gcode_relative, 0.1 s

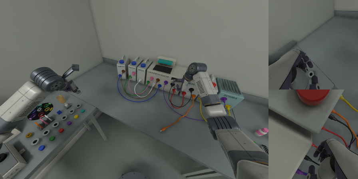R 679 -308 114, 51 63 -59, -31 -50 -81, 13, tips 17 27 106, 17 67 108, 7 43 74, -10 40 66, -22 39 59. L 530 340 197, 19 -22 -96, -74 -67 0, 13, tips 17 -28 107, 17 -67 108, 7 -44 74, -10 -40 66, -21 -39 60. Base. Head 0 43. Camera 133 0 581, 73 0 -68, 0 -100 0

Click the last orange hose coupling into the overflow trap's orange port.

T1 G91 G1 X-8.5 Y2.0 Z6.3 A-1.3 B0.1 C3.5 S13.2
T2 G91 G1 X0.0 Y0.0 Z0.0 A0.0 B0.0 C0.0 S13.0
